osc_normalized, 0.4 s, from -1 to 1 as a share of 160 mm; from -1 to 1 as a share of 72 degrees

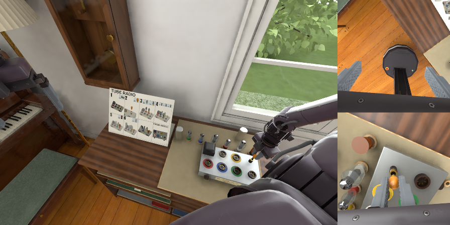R 217 -591 134, 0 0 -100, -95 30 0, 17. L 494 137 549, 0 0 -100, 0 -100 0, 110. Base. Head -29 46. Camera 126 -42 797, 61 -33 -72, -48 -88 0

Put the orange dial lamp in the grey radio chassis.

[0.000, -0.004, -0.004, 0.000, 0.000, 0.000, 0.81, 0.000, 0.000, 0.000, 0.000, 0.000, 0.000, -1.00, 0.000, 0.000, 0.000, 0.000, 0.000]
